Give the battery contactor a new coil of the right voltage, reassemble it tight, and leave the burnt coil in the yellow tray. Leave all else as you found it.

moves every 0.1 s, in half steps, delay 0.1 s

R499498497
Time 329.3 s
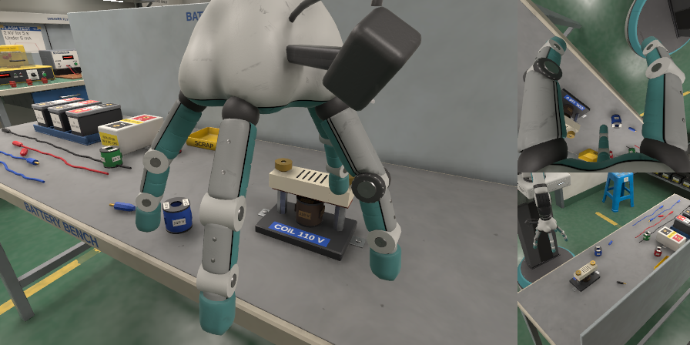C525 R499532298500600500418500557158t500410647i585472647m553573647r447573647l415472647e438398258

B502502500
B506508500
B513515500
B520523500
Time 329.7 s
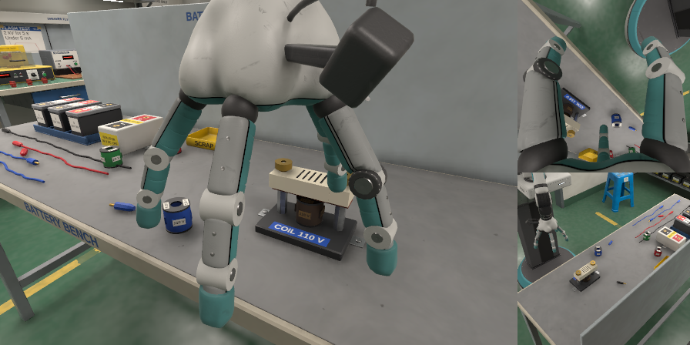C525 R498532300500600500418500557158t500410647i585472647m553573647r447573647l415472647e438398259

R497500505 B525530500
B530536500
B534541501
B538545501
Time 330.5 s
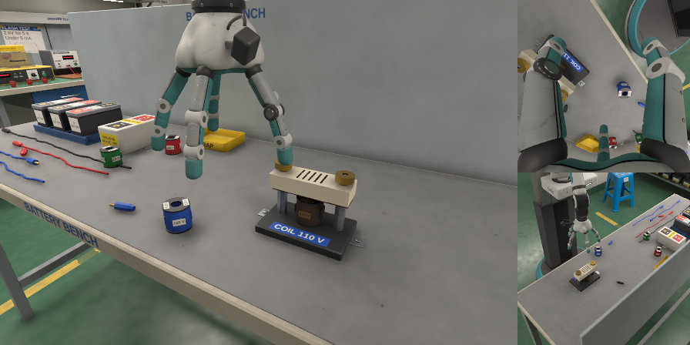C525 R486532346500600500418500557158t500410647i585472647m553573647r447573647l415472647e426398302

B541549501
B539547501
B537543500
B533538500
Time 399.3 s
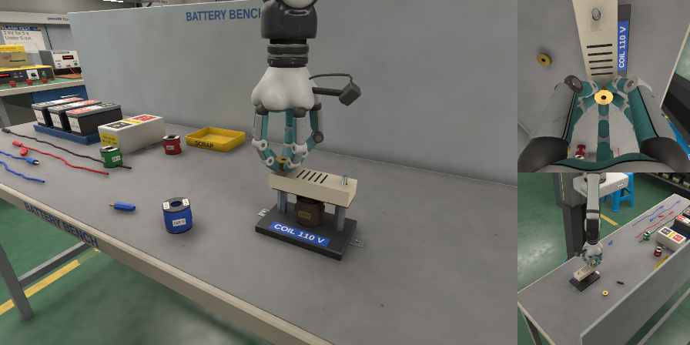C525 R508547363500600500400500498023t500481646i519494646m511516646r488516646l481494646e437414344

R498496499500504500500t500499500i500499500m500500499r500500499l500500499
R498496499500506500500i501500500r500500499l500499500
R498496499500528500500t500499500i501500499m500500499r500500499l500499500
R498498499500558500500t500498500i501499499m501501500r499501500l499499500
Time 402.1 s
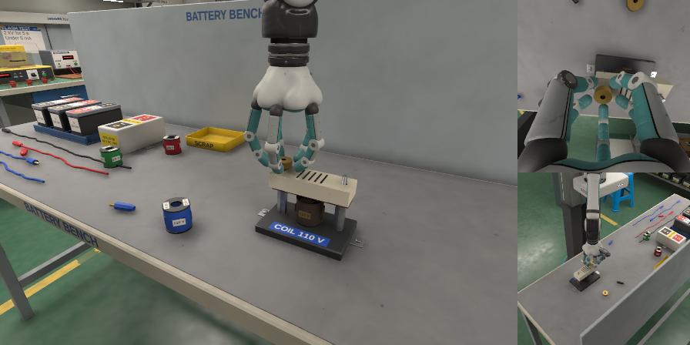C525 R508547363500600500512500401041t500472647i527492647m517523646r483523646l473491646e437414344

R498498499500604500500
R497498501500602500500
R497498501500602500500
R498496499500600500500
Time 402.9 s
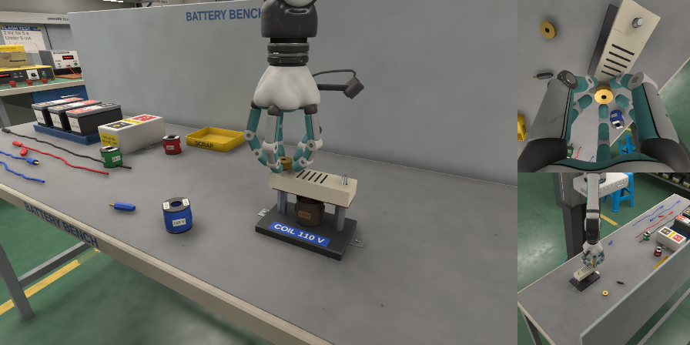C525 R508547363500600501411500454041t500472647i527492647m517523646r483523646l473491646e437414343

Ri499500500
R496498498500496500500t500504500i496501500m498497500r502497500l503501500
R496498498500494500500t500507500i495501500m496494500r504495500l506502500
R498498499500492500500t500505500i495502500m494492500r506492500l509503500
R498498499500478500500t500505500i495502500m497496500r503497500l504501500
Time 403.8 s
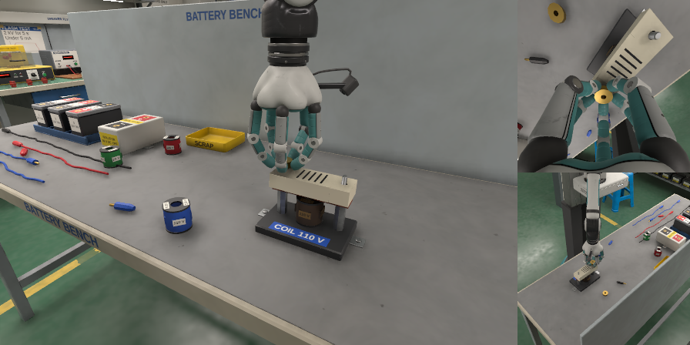C525 R508547363499600500432500427026t500479647i520494647m512517647r487517647l479492647e437414344

R498496499501396498500t500513493i481505489m488483488r513484488l520508488
R498496499500396500500t500512493i482505489
R498496499500394500500r512485489l518509489
R498494499500394500500
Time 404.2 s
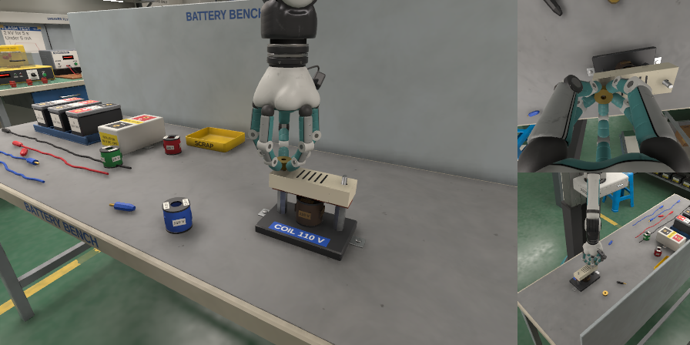C525 R508547363500600500504500400022t500481645i519495645m512515646r488515646l481492646e437414344

R498494499500394500500i482504490m487485489
R498496499500394500500
R498494499500396500500
R498494499500396500500
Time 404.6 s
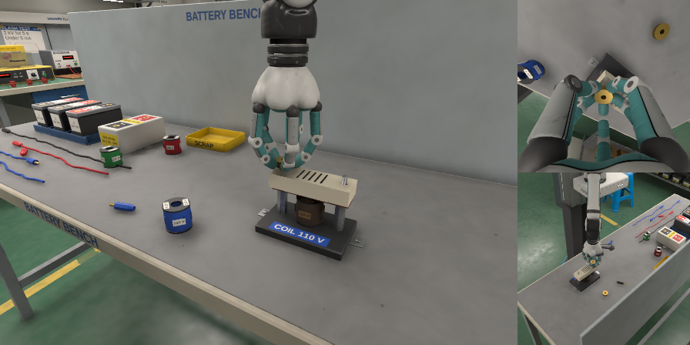C525 R508547363500600499575500434022t500481645i519495645m512515646r488515646l481492646e437414344

R498496499502394501500
R498494499502394501500
R498494499500394500500
R498496499500394500500
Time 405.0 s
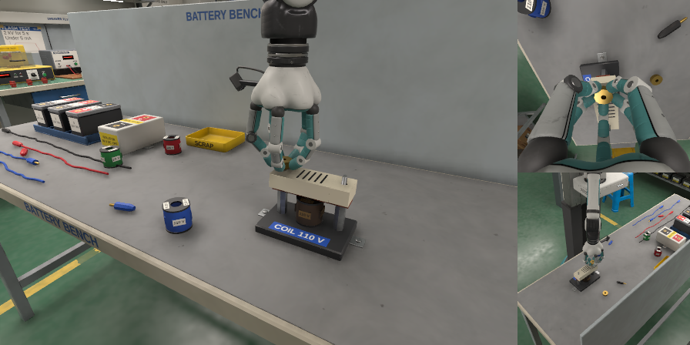C525 R508547363500600500600500509022t500481645i519495646m512515646r488515646l481492646e437414344

R498494499500396500500
R499494497500398500500
R499496497501398498500
R498494499501398498500
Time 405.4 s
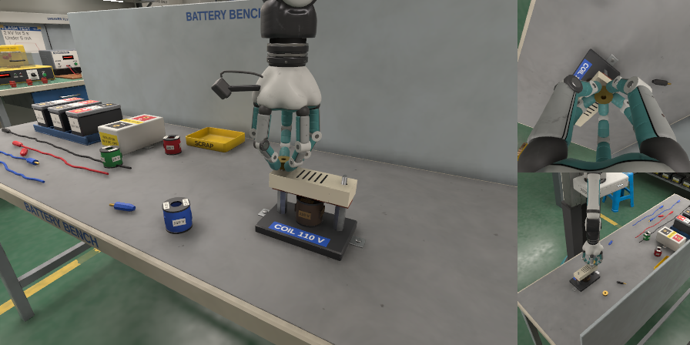C525 R508547363500600500564500577022t500481645i519495646m512515646r489515646l481492645e437414344

R498494499500400500500
R500496500500400500500
R498494499500400500500
R498494499500400500500i482503490m486485489l517510489
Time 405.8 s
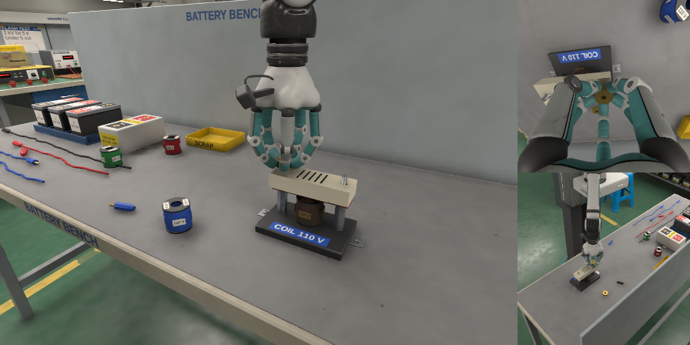C525 R508547363500600500492500600022t500481645i519495646m512515646r489515646l481493645e437414344

R500496500500400500500
R498494499501400498500
R498494499501400498500
R498496499500400500500
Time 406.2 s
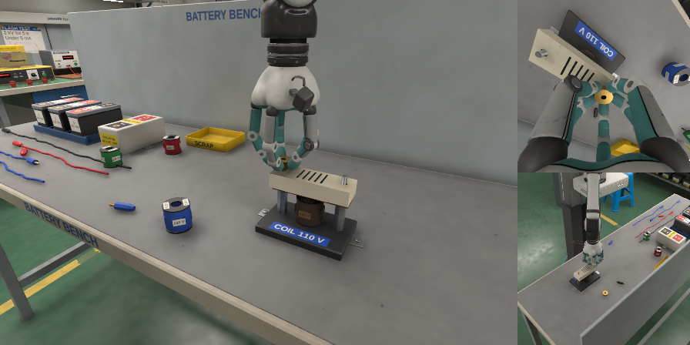C525 R508547363500600500425500566022t500481645i519494646m512515646r489516646l481493645e437414343

R498494499500400500500
R498494499501418498500
R498496499501458498500
Rt500509495i484502491m487488490r510486490l516508490
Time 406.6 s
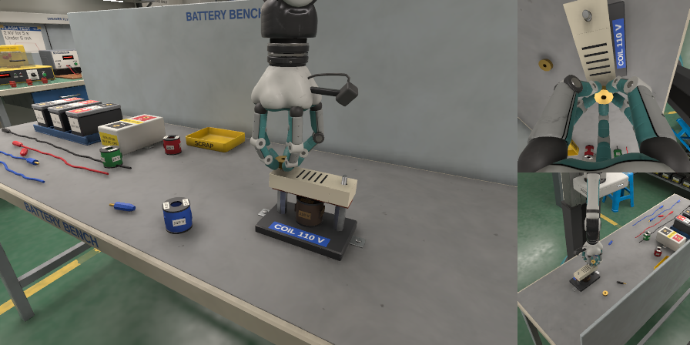C525 R508547363500600500400500501022t500481645i519494646m512515646r489516646l481493645e437414343

Rt500507497i488501494m489491493r508489493l512507493
hold
Rt500504498i493501497m494495496r505494496l507504496
R498496499500502500500t500501500i499500500m499499500r501499500l501500500
R498496499500504500500t500500499i501500500m501500500r500500499l500500499
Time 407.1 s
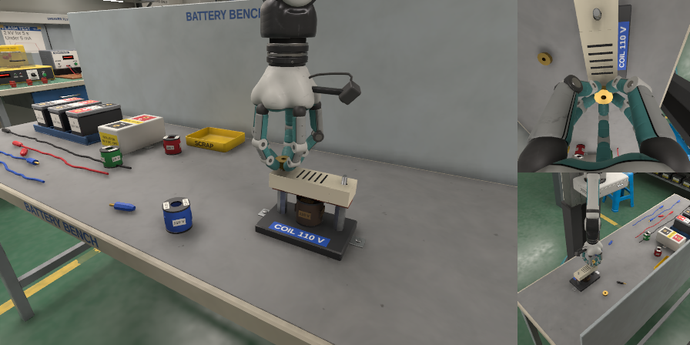C525 R508547363500600501400500497023t500480646i519494646m512516646r488516646l481493646e437414343

R498496499500504500500t500499500r500500499l500500499
R498496499500520500500t500499499i500500499m500500499r500500499l500500499
R498498499500548500500i501499499m500501499l499500500
R498498499500574500500t500496499i504498499m501504499r497503499l496499500
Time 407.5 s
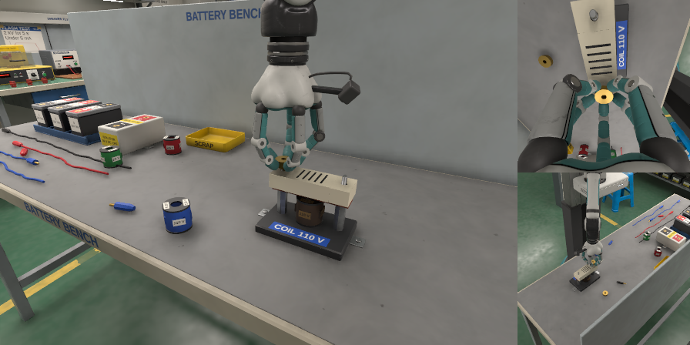C525 R508547363500600500400500504027t500479646i520494646m514517647r488518646l479493645e437414343

R498498499500592500500t500494501i506498501m503506500r495505501l495499501
R498498499500600500500t500494501m503506500r495506501l495499501
R496498498500604500500m502503500r497503501
R496498498500604500500r499501500
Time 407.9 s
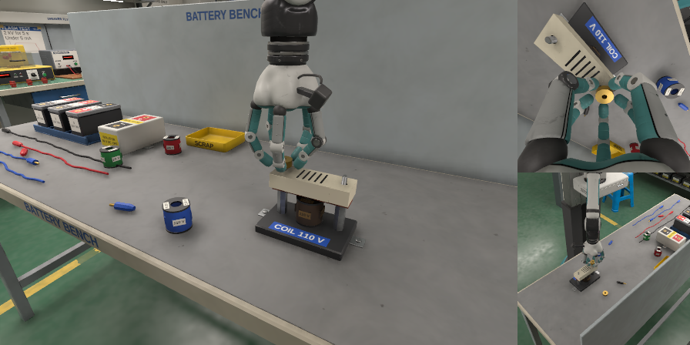C525 R508547363500600500424500564038t500473646i525492646m516522646r484522646l475492646e437414343

R498498499500602500500i501499500
R498498499500602500500l499500500
R497498501500602500500
R497498501500604500500
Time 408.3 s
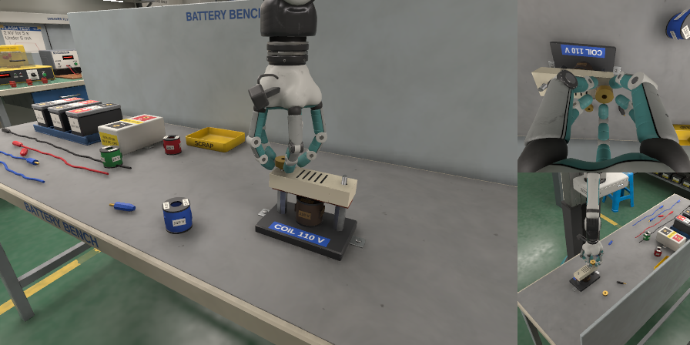C525 R508547363500600500492500600041t500472646i526491646m517523646r483523646l474491646e436414343

R498498499500604500500
R498498499500602500500
R498498499500602500500
R498498499500602500500
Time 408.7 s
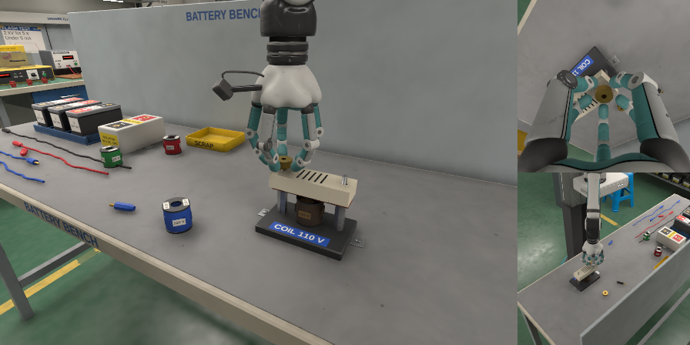C525 R508547363500600500565500576041t500472646i527491646m517523646r483523646l473491646e436414344

R496498498500602500500
R496498498500604500500
R498498499500604500500
R498498499500602500500
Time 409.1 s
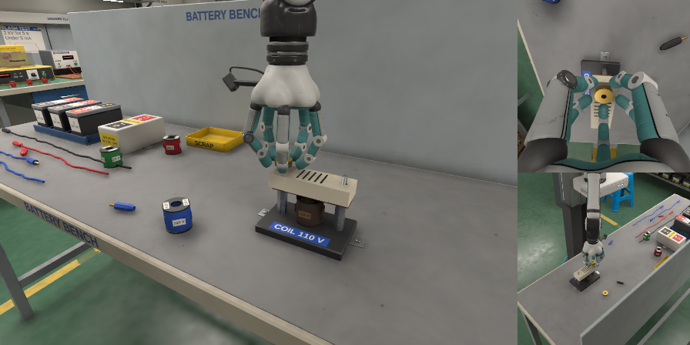C525 R508547363500600499600500508041t500472646i527491646m517523646r483523646l473491646e437414344

R498498499500602500500
R498498499501604498500
R498498499501604498500
R498498499500602500500
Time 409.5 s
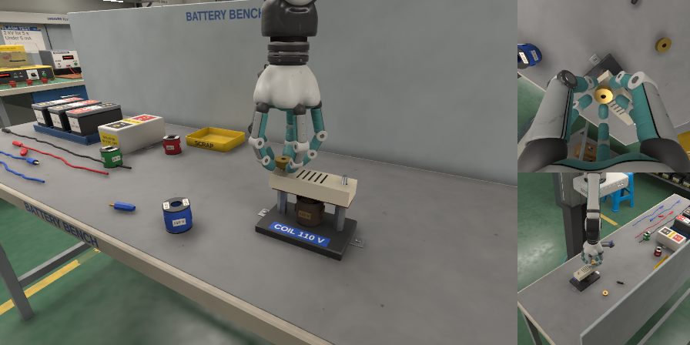C525 R508547363500600500576500435041t500472646i527491646m517523646r483523646l473491646e437414344

R498498499500602500500
R498498499500602500500
R496496498500602500500
R496498498500604500500
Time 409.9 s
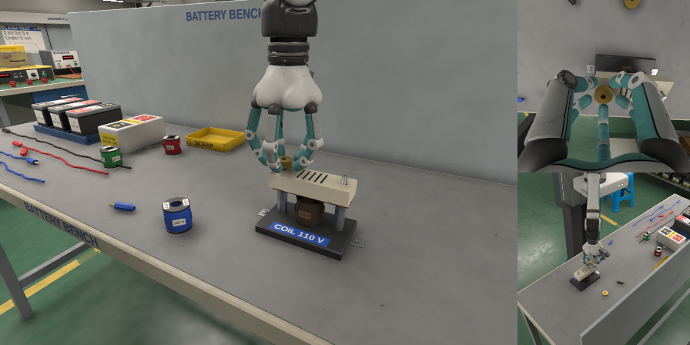C525 R508547363500600500507500400041t500472646i527491646m517523646r483523646l473491646e437414344

R498498499500604500500
R498498499500602500500
R498498499500602500500
R498498499498584499500
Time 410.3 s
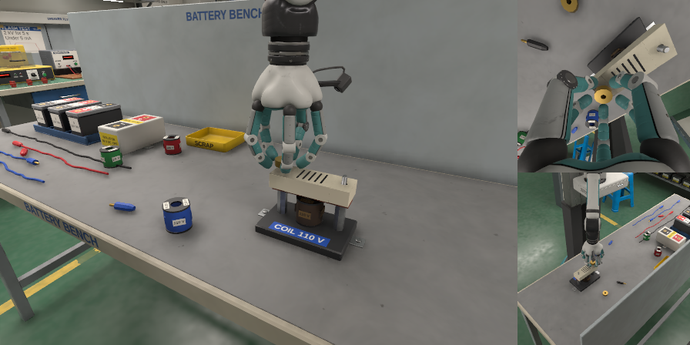C525 R508547363499600500434500424041t500472646i527491646m517523646r483523646l473491646e437414343

R498498499498542499500
hold
hold
Ri499501500r501500500l501500500
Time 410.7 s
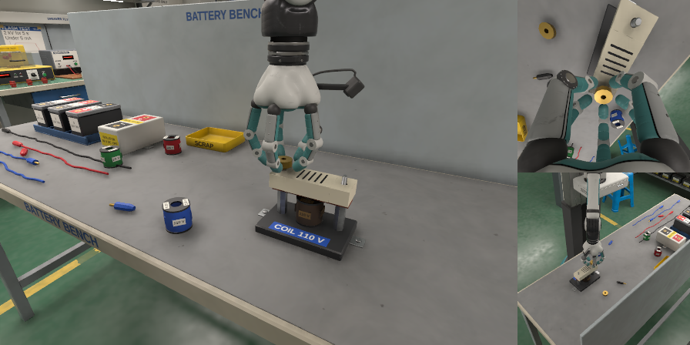C525 R508547363500600500411500454041t500472646i527491646m517523646r483523646l473491646e437414344

R498498499501498498500t500504500i496502500m498497500r503497500l504501500
R498498499501496498500t500507500i493503500m496494500r505494500l507502500
R498498499500492500500t500509500i495501500m494492500r506492500l504501500
R498498499500478500500t500504500i495501500m498497500r503496500l505502500
R498498499500458500500t500502500i496501500m497496500l504502500
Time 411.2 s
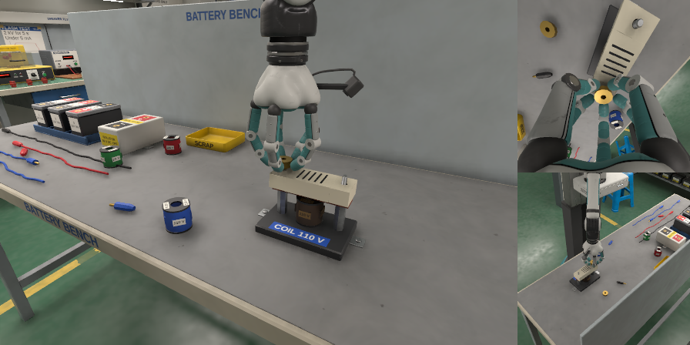C525 R508547363500600500413500452029t500478646i522493647m513518646r487518647l478493646e437414343

R498496499500430500500t500501500i499500500m500499500r501498499l501500500
R498496499500408500500t500506497i493503496m495492496r506492495l507503496
R496496498500398500500t500512494i485505491m490486491r511486491l514506491
R496496498500396500500t500515492i481506488m487482488r514482488l519509488
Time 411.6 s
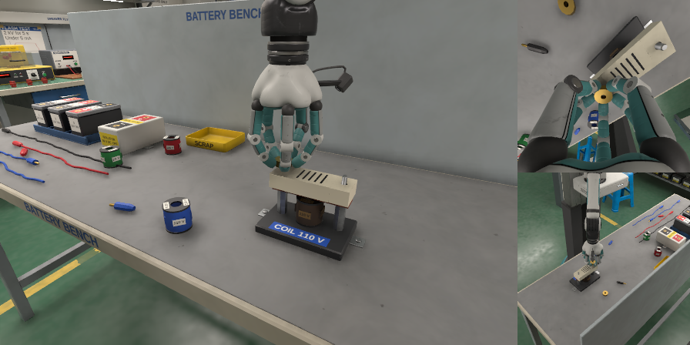C525 R508547363500600500446500416026t500480647i519494646m512517647r487517647l480492647e437414343

R498496499500396500500m488484488r513484488
R498494499500396500500i482505489
R498494499500396500500
R498494499500396500500
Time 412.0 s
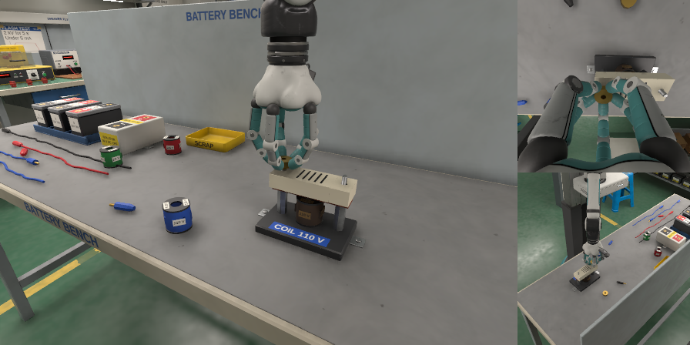C525 R508547363500600500523500403023t500481646i518495645m512515646r488515646l481492646e437414344

R496492498500396500500
R499492497500396500500
R499492497500396500500i482504490l517510489
R499492497500396500500
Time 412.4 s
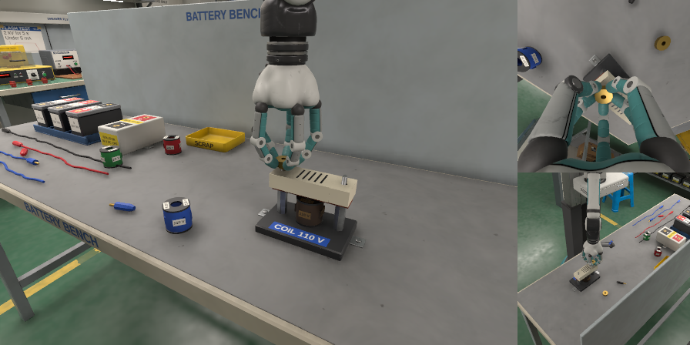C525 R508547363500600500585500448023t500481646i518494645m512515646r488515646l482492646e436414344

R499492497500394500500
R498494499500394500500
R498496499500396500500
R498498499500404500500
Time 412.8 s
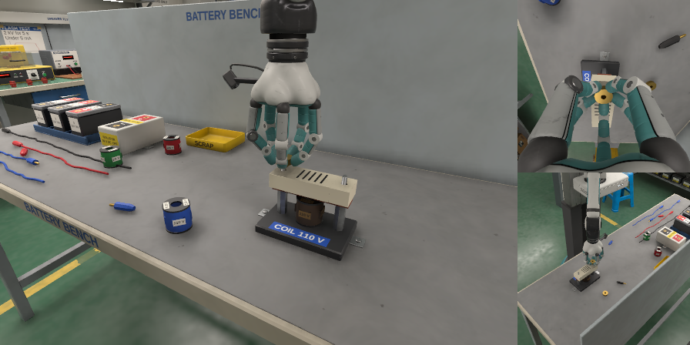C525 R508546363500600500597500525023t500481646i518494646m512515646r489516646l481493646e436413343

R498498499500440500500m486485488r512484489
hold
Rt500511494i485503492m488488491r510487492l514509492
R498498499500500500500t500509495i488502494m490490493r508489493l511508493
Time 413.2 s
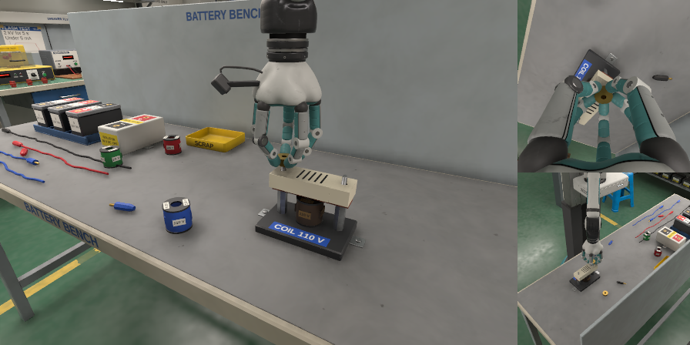C525 R508546363500600500575500566023t500481646i518494646m512515646r489516646l481493646e436413343

hold
Rm489490492r509489493
R498496499
R498482499
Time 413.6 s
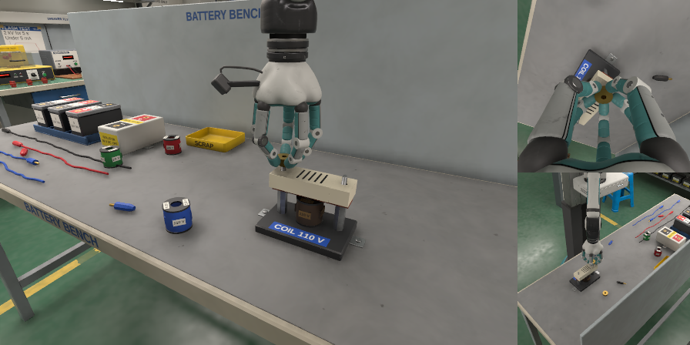C525 R508546363500600500575500566023t500481646i518494646m512516646r489516646l481493646e436413343

R497468501
R491466518500498500500
R480472539500494500500
R469488565500488500500t500510495i487502493m488489491r509487492l512508492
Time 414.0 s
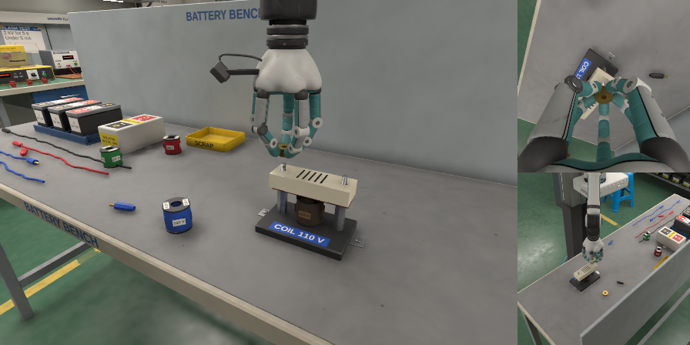C525 R507541364500600500575500567023t500481646i518494646m512516646r489516646l481493646e434411344

R462504586500486500500t500511494i485502492m487487490r510486490l514509491
R458520595500486500500t500513493i483503491m486486488r512484489l516509490
R456528594500486500500i482503490m485485488r512483488l517509489
R457536592500486500500
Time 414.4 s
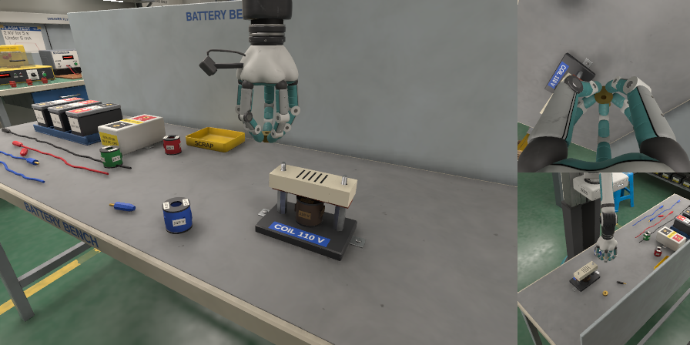C525 R500542382500600499568500573023t500481646i518494645m512516646r489516646l481493646e431411352

R459542592503486499500t500511494i486502492m487488490r511486490l514509491
R461550588503486499500t500512493i484503491m486486489r512484489l516510490
R462556582500486500500t500513493i483503490m485485488l517510489
R465566572500486500500r512483488
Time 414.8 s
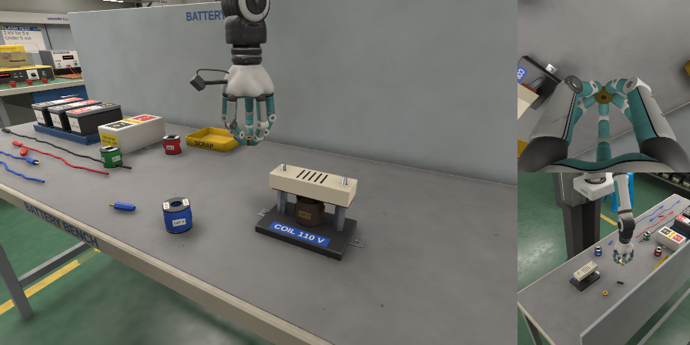C525 R491551403500600500559500580023t500481645i518494645m512516646r488516646l481493646e430417364

R473574560502486501500
R483570538502490501500
R491558518503494499500
R496538503
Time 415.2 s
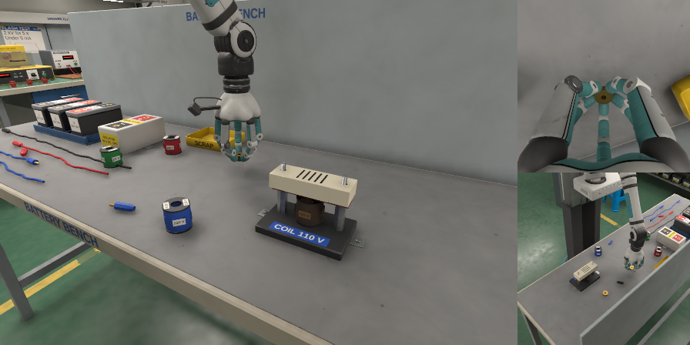C525 R485567416500600499551501586023t500481645i517494645m512516646r488516646l481493646e432428374

R498520499
R499508497500500500500
hold
hold
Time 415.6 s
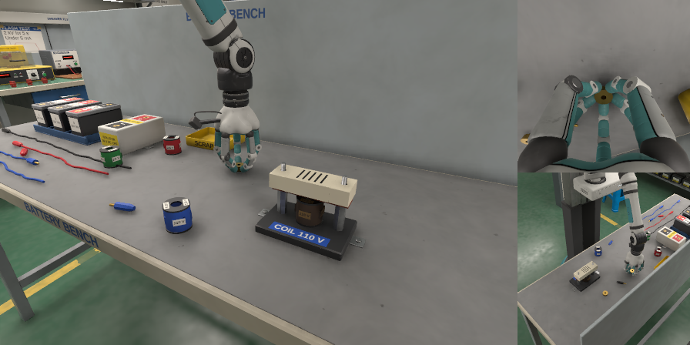C525 R485573417500600500550500586023t500481645i517494645m512516646r488516646l481493646e434432376

R499500497500502500500t500510495i487502494m488489491r510487492l513508492
Rt500503499i496501498m496496498r503496498l505503498
Rt500499500i501500500m500501500r499500500l499500500
R498498499500498500500
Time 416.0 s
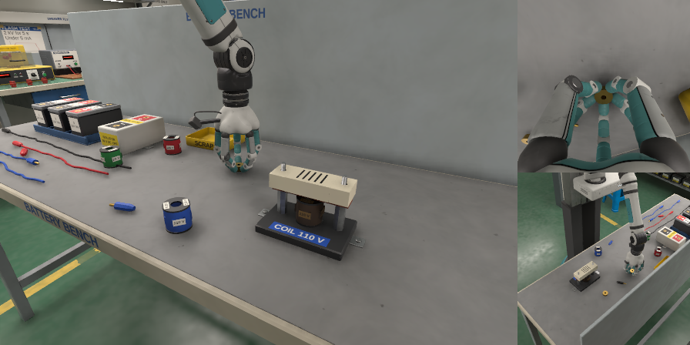C525 R485573417500600500551500586023t500481646i518494646m512516646r488516646l481493646e434432376

R498496499m500501500r500501500
R499492497t500499500i500499500r500501500l499500500
R499484497t500497499i502499499m501502499r499502499l497500499
R499476497t500492500i508497500m504506500r496506500l493498500
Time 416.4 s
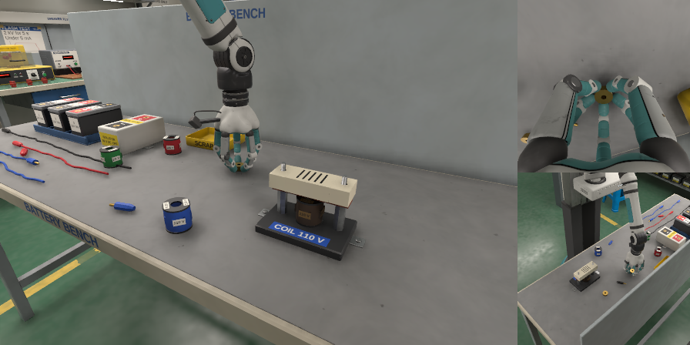C525 R485573417500600500550500586027t500479646i520494646m513518646r487518647l479492646e433432376

R499470497t500490500i510497500m506508500r494508499l491498500
R499468497i509497501r495506500l493498501
R498480499t500496501
hold
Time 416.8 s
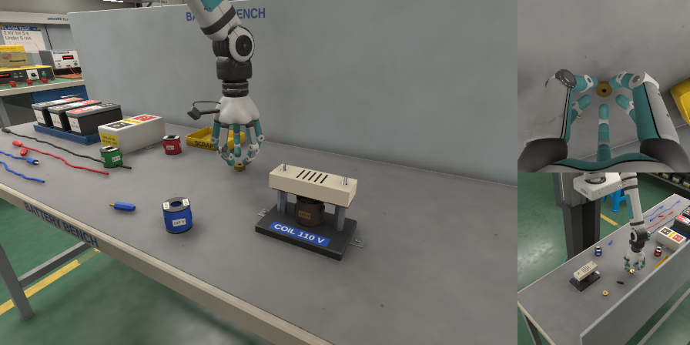C525 R485567417500600500550500586045t500469646i528491646m518524646r482525646l471491646e432428374

hold
R501498498
hold
hold
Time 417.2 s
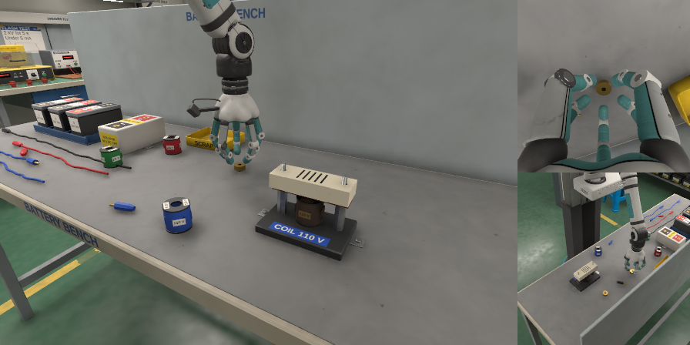C525 R485566417500600500550500586048t500468647i530490646m519526646r481525646l470490646e431427374

hold
R501498498
hold
R499498497
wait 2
Rt500497501i505499502m501503501r498503501l495499502
Rt500483505i521493505m509514505r490514505l483495504
Rt500465505i546485503m521529505r479529505l445482499
